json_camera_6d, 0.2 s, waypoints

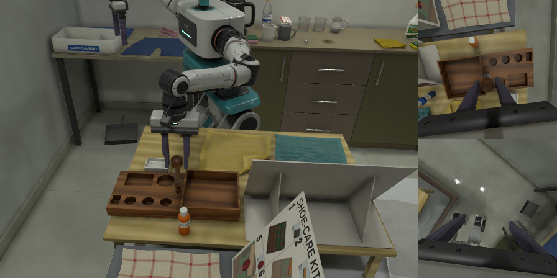R -402 -465 1649, -2 83 56, -42 -52 75, 128. L -95 71 1065, -3 83 56, -100 -4 1, 44. Base. Camera 809, 2 -83 -56
{"right": {"position": [-0.402, -0.465, 1.649], "rotation": [-0.907, 0.224, -0.356, -0.420, -0.516, 0.747], "gripper": 0.128}, "left": {"position": [-0.095, 0.071, 1.065], "rotation": [-0.034, 0.563, -0.826, -0.999, -0.040, 0.014], "gripper": 0.044}, "base": [0.000, 0.000, 0.000]}

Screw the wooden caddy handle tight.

{"right": {"position": [-0.402, -0.465, 1.649], "rotation": [-0.907, 0.225, -0.355, -0.420, -0.516, 0.747], "gripper": 0.128}, "left": {"position": [-0.095, 0.071, 1.065], "rotation": [-0.024, 0.562, -0.827, -0.999, -0.034, 0.006], "gripper": 0.030}, "base": [0.000, 0.000, 0.000]}
